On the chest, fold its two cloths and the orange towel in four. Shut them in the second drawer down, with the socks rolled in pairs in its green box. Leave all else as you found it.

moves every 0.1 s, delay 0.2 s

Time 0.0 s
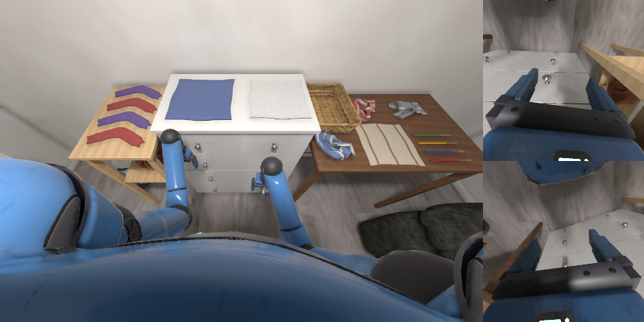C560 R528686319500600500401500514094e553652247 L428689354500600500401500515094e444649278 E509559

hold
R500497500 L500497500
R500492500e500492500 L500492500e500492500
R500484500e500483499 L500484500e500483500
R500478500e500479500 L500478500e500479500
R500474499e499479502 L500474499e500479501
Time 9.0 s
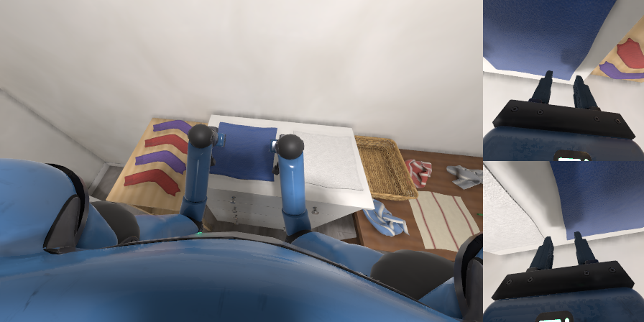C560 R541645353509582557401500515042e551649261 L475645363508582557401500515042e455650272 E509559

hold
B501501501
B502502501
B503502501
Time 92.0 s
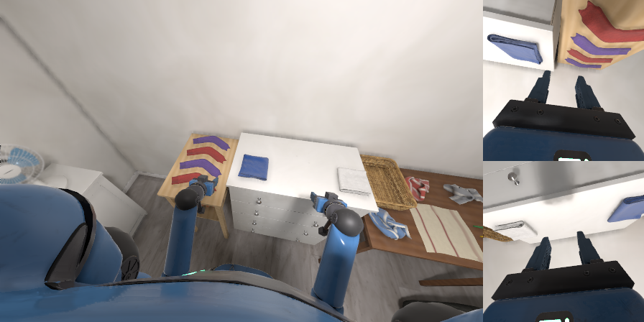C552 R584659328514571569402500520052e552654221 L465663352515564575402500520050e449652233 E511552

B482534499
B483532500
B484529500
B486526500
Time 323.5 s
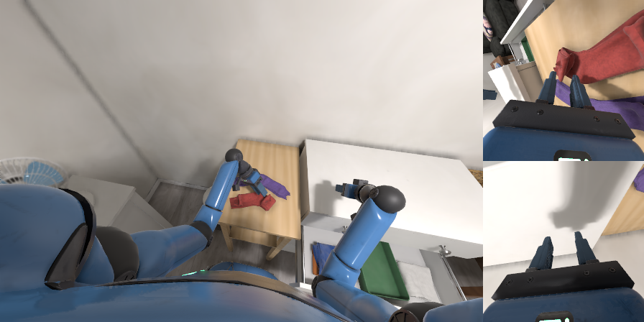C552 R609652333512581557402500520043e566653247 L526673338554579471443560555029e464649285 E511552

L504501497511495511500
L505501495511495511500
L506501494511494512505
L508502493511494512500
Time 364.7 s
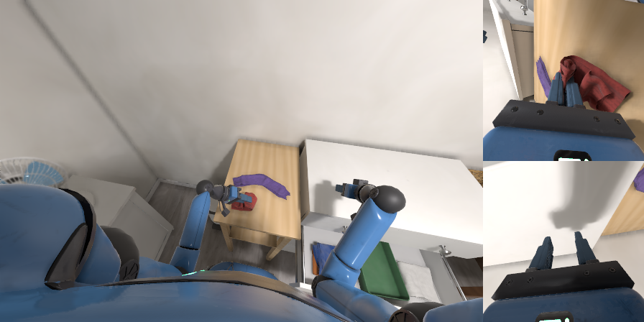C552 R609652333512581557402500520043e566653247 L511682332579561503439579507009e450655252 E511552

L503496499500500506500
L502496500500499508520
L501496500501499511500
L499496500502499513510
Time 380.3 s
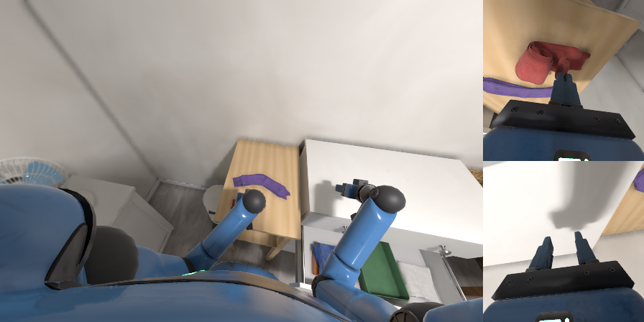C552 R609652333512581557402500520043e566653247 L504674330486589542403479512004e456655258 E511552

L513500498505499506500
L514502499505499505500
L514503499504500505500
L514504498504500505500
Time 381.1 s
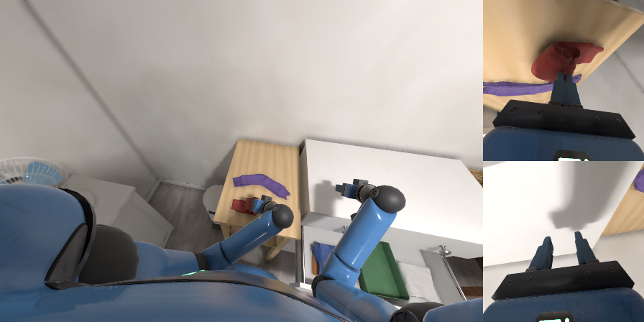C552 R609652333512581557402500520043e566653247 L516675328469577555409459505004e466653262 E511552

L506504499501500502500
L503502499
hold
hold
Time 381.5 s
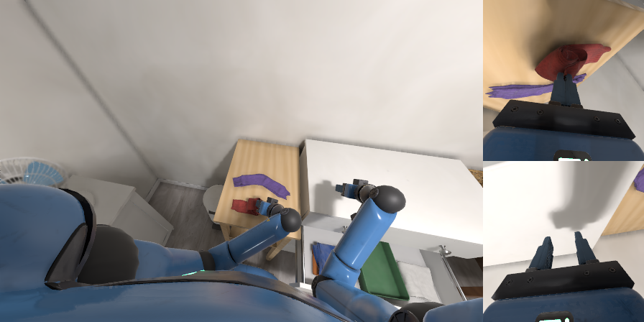C552 R609652333512581557402500520043e566653247 L520677328466574557411455504004e470652262 E511552

hold
hold
L504501500497502499500
L509502499495504498500
L511502499494504497500
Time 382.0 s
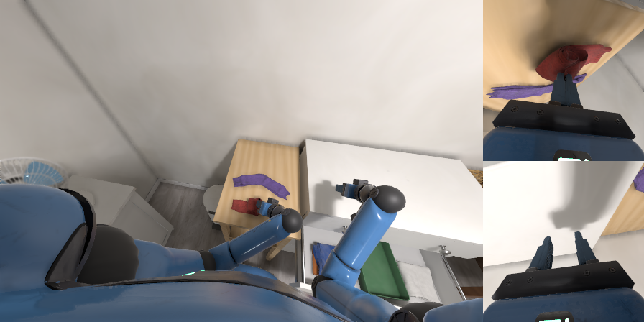C552 R609652333512581557402500520043e566653247 L521678328466574557411455504004e470652263 E511552

L510503498493504496500
L510505498493504495500
L509505499493503495508
L503502500495502497500
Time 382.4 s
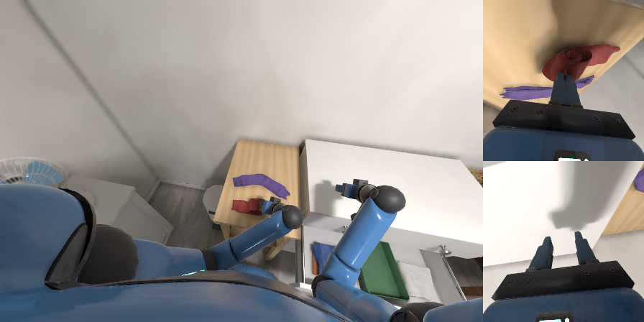C552 R609652333512581557402500520043e566653247 L525679327472581552409460513004e471652264 E511552

L498500501499501499512
L497499500500500500500
L498498499
L499496499
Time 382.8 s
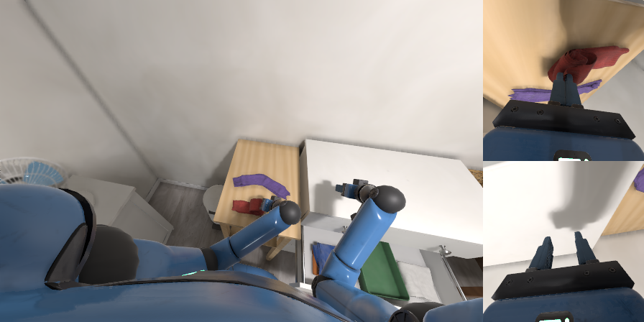C552 R609652333512581557402500520043e566653247 L527680327478585547408466519016e471652264 E511552

L500495498
L501495497
L502494496
L502492496
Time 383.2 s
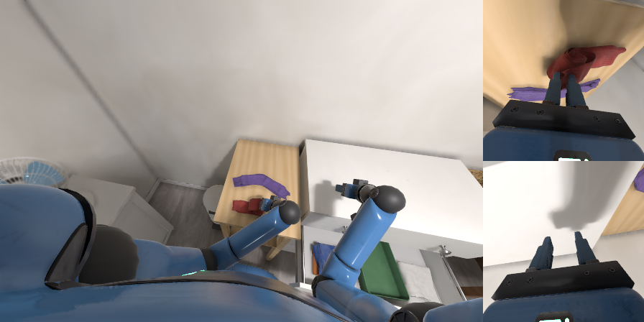C552 R609652333512581557402500520043e566653247 L526679327478585547408466519016e471652264 E511552

L501490496500500499506
L497488498499500497500
L492487501498500493511
L484490504497500490500
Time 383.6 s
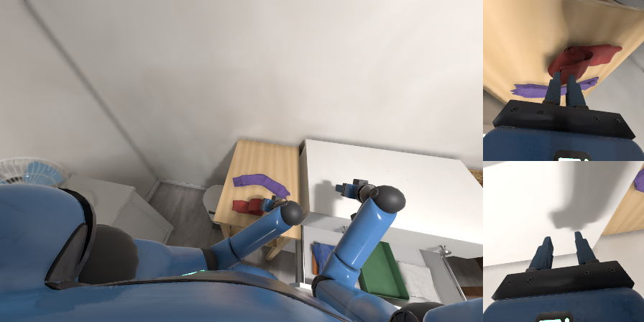C552 R609652333512581557402500520043e566653247 L527675325478585547408466519016e472652264 E511552

L478493505495500489513
L472497504494499490500
L469500504493498491500
L468501504493498492500
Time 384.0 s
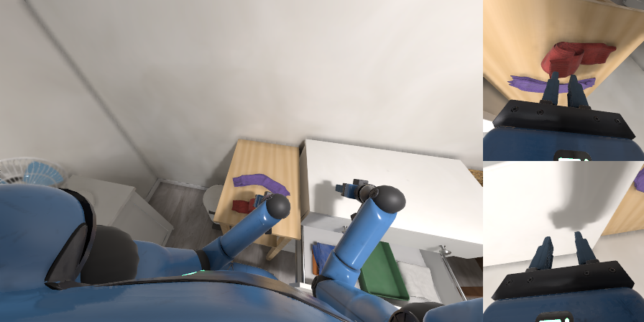C552 R609652333512581557402500520043e566653247 L521671326490590543404480520028e465653263 E511552

L468502504493499493500
L469506505492500494500
L471511505492500495503
L474518504492501496500
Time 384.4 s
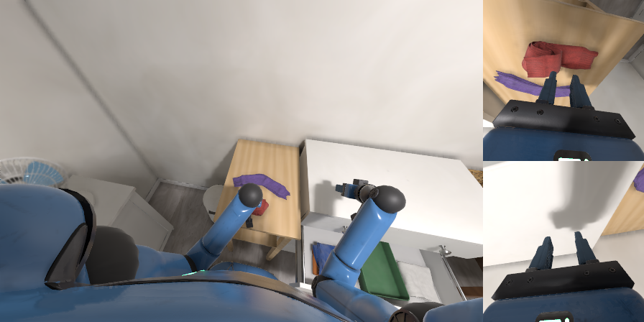C552 R609652333512581557402500520043e566653247 L507671328502595532402495520029e456655260 E511552

L478522503492501497500
L486520502494501499500
L493516502496500501500
L497509501
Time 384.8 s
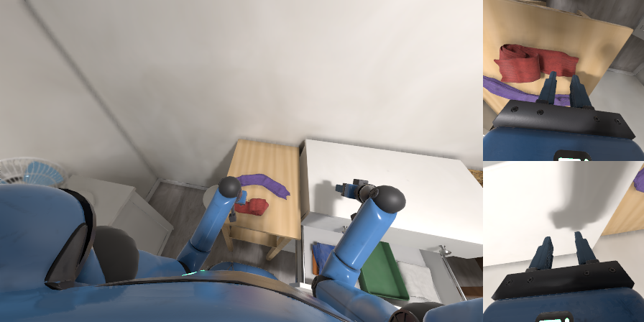C552 R609652333512581557402500520043e566653247 L495679330509598520402505521031e452655256 E511552

hold
L500500500500500500500
hold
hold
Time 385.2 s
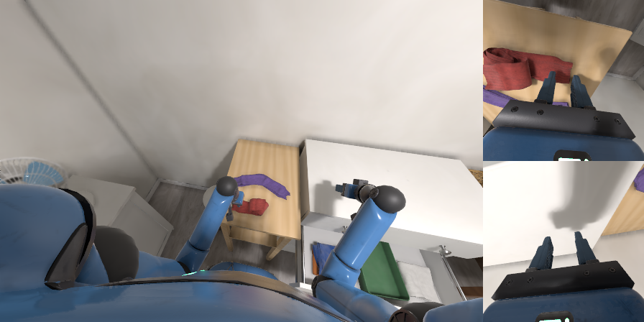C552 R609652333512581557402500520043e566653247 L493683330508598516402505521032e452655256 E511552

hold
L501501500
L503505499500499501500
L505508499501498502497
L506509499501498502500
L505507499500499502500
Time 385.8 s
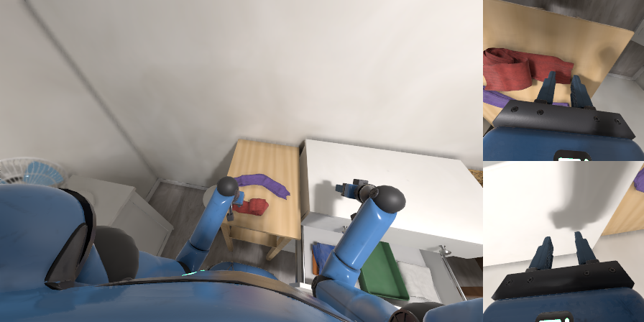C552 R609652333512581557402500520043e566653247 L494684330508598516402504520032e452655256 E511552

L501505499500500501500
L500503499
L500503500
L500503500
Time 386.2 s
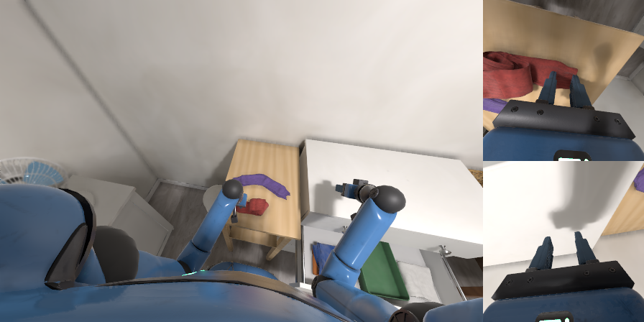C552 R609652333512581557402500520043e566653247 L495688330505598517402501519029e452655256 E511552

hold
hold
hold
L500503500500500500496
hold
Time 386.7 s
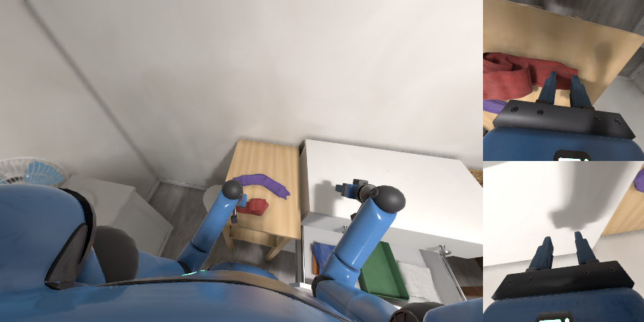C552 R609652333512581557402500520043e566653247 L495688330505598517402501519029e452655256 E511552

L500502500
hold
hold
L500503500
L501503500500500499496
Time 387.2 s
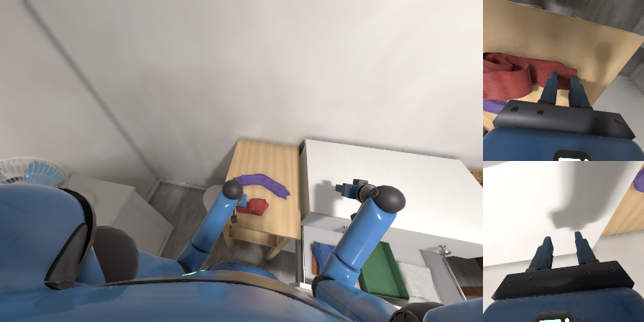C552 R609652333512581557402500520043e566653247 L495688330504598517402501519025e452655256 E511552

hold
L502502499499500499497
hold
L502502500500500499496
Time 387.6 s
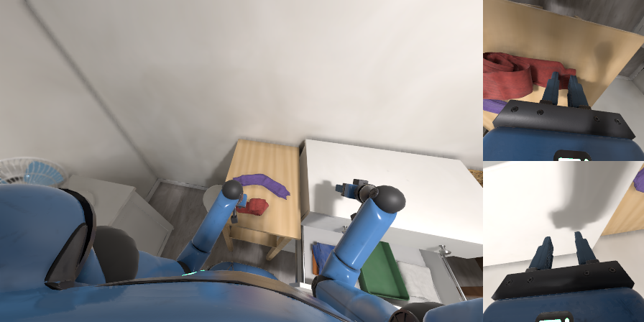C552 R609652333512581557402500520043e566653247 L496688330505598517402502519019e452655256 E511552

L503502500
L503502499500500500497
hold
L502503500500500499494
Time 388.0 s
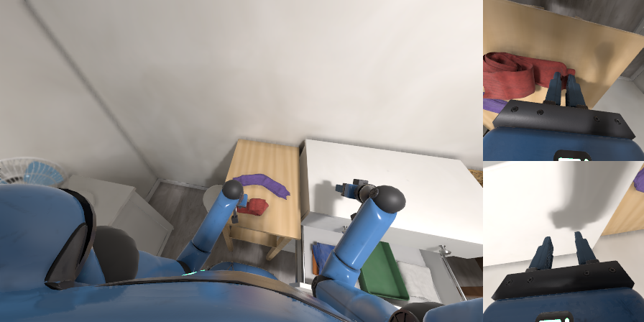C552 R609652333512581557402500520043e566653247 L497688330506598517402503519012e452655256 E511552

L502503500500500499494
hold
L501502500
hold
L500503500
hold
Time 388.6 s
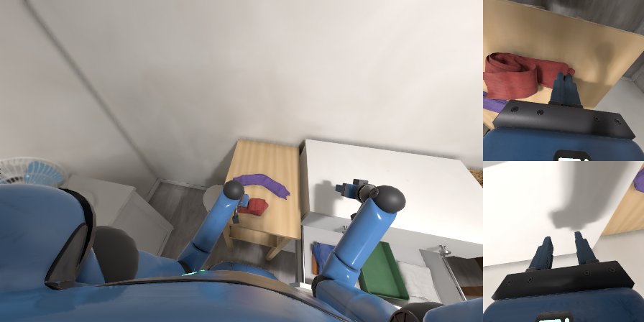C552 R609652333512581557402500520043e566653247 L498688330506598517402503519004e452655256 E511552

hold
L500498500501500501500
L501495500503500502500
L503491500505499503500
L504487499507499505500
L506486499508499506500
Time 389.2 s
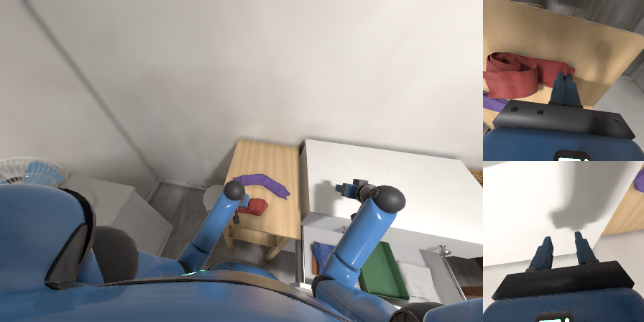C552 R609652333512581557402500520043e566653247 L498687329505598519402501519004e452655256 E511552

L508487500508499507500
L509489500508498507500
L510491499508498507500
L511492499508499507500
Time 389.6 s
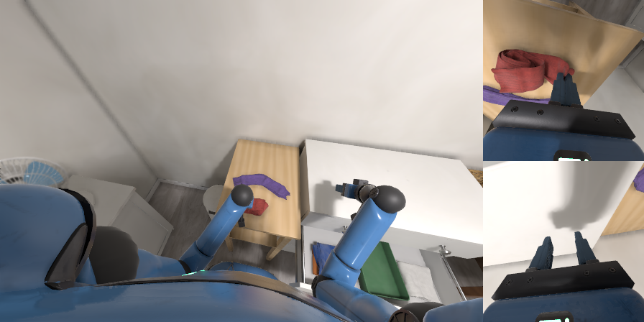C552 R609652333512581557402500520043e566653247 L501680330494595532402489516004e454655257 E511552

L512492499508499507500
L512493498508498507500
L512495498507498508500
L513497499506498508500
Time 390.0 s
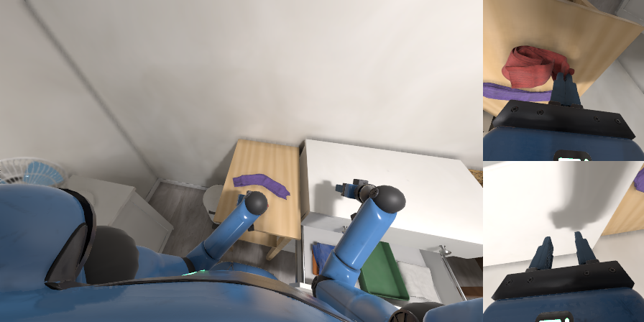C552 R609652333512581557402500520043e566653247 L505677329485590542403478512004e456655258 E511552

L513500499505499507500
L514501499505500507500
L513502499504499507500
L513503499504499506500
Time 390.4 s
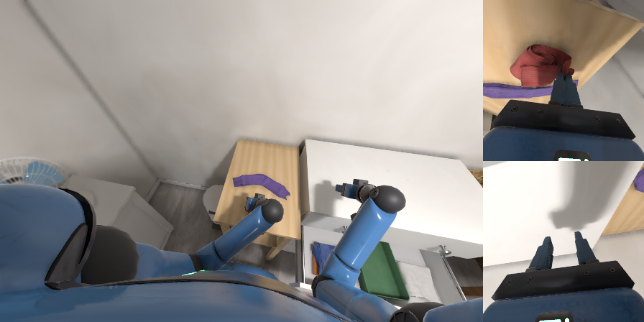C552 R609652333512581557402500520043e566653247 L511676328473583550406466507004e462654261 E511552

L512505499503499505500
L510505499502499504500
L507504499502499502500
L503502499501500501500
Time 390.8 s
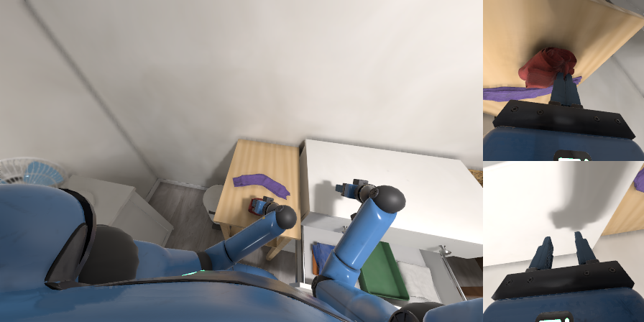C552 R609652333512581557402500520043e566653247 L517678328465576554410456503004e468653262 E511552

hold
L499500500500500500500
hold
hold
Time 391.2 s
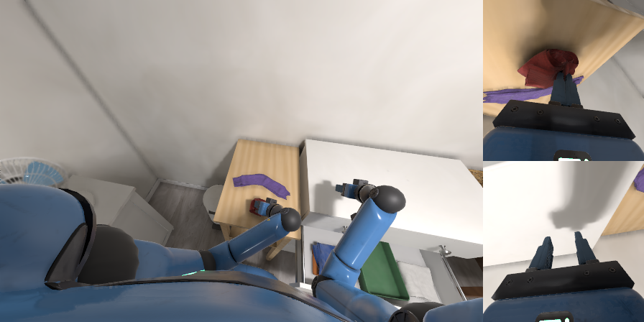C552 R609652333512581557402500520043e566653247 L519679328462575555411454502004e470652263 E511552

L503499500499501500500
L505499500498502499500
L507499500498502498500
L509498500498503498500
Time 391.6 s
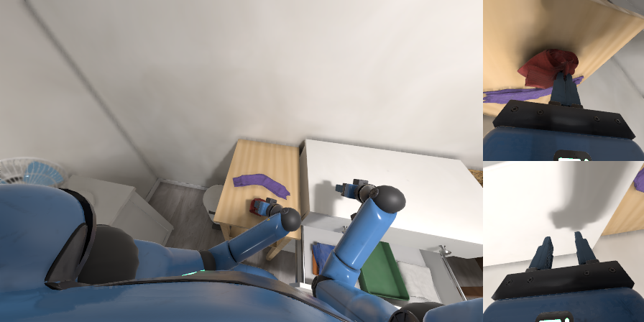C552 R609652333512581557402500520043e566653247 L519679328463575555411454502004e470652263 E511552

L511499499497504498500
L511501499496503498500
L510502499496503498500
L509502499496503497500
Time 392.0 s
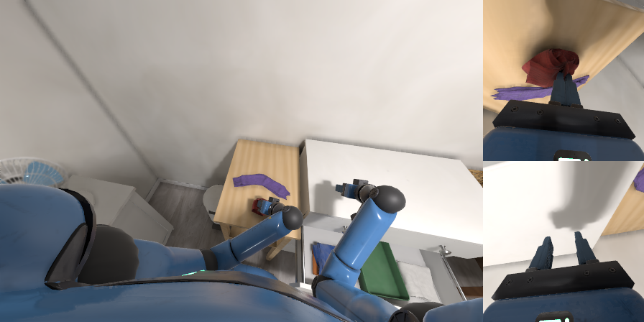C552 R609652333512581557402500520043e566653247 L523678328467578554410457508004e472652264 E511552

L508502499497502497500
L506501499498501499500
L503501499498501500500
hold
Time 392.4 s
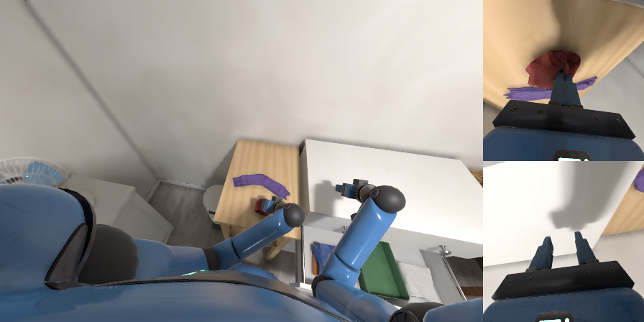C552 R609652333512581557402500520043e566653247 L527679327472582550409461514004e473651265 E511552

hold
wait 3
L499500500
hold
hold
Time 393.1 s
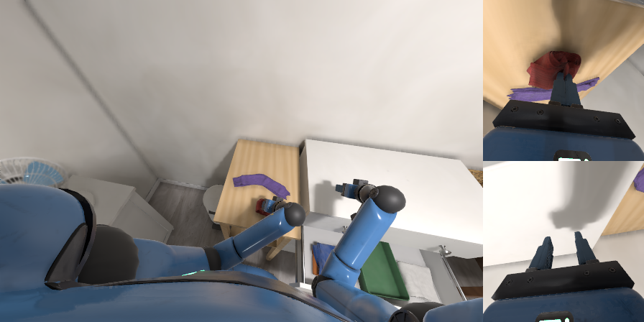C552 R609652333512581557402500520043e566653247 L528680327473583549409461515004e474651265 E511552

hold
L502499499500501498508
L504498498500501497514
L504498498498502497500
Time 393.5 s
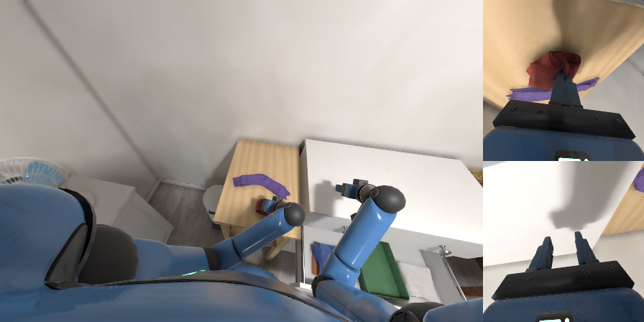C552 R609652333512581557402500520043e566653247 L528680327473583549409461516004e474651265 E511552

L504498499496503495514
L505497499495504493500
L507497499495506492500
L510497498494506492500
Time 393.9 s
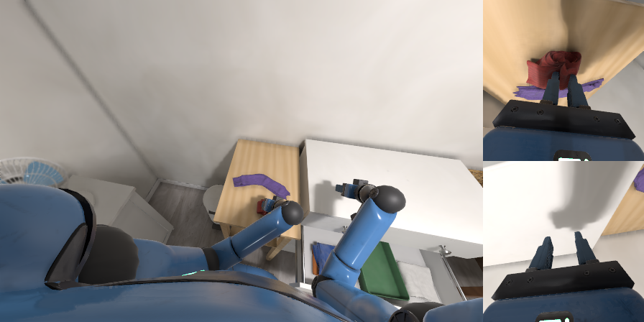C552 R609652333512581557402500520043e566653247 L530678326483587546407470522021e472652265 E511552

L512496498494506492503
L514494499494507493500
L514494499494507495506
L513493502495506497500
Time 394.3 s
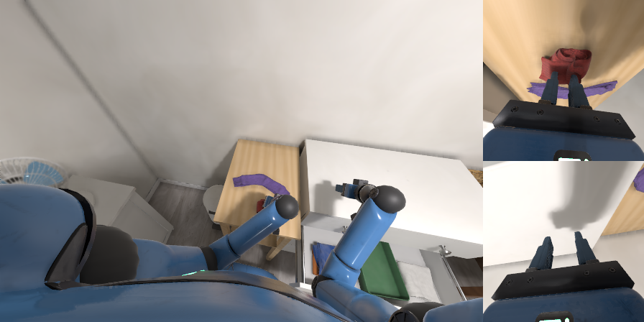C552 R609652333512581557402500520043e566653247 L534677326496592540407482532024e472652266 E511552

L513492506496507498511
L516492512495509499500
L519493517494510499506
L519497520494509500500
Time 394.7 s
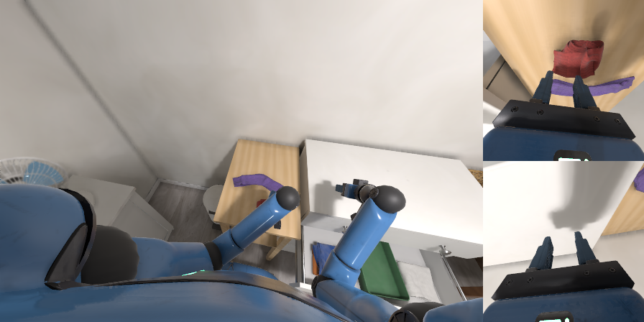C552 R609652333512581557402500520043e566653247 L541674328504594533410489543041e475650269 E511552

L517502523494508501506
L515506524494508501500
L513509524495507501500
L510512521495506502500
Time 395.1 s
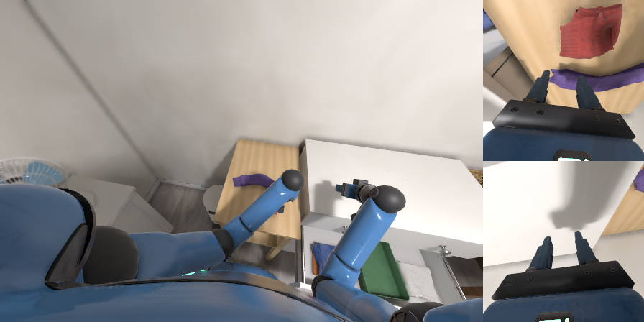C552 R609652333512581557402500520043e566653247 L549674337507597522417493556053e483645278 E511552

L508515518496505503500
L506515513497503502500
L504513508498502501500
L501508504
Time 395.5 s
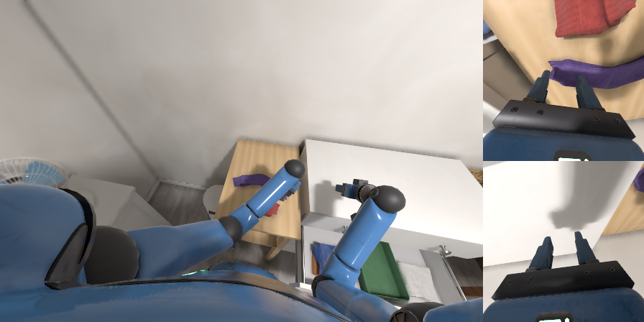C552 R609652333512581557402500520043e566653247 L553681346505599514423495563053e491638288 E511552

hold
L499499500500500500500
hold
L500501500
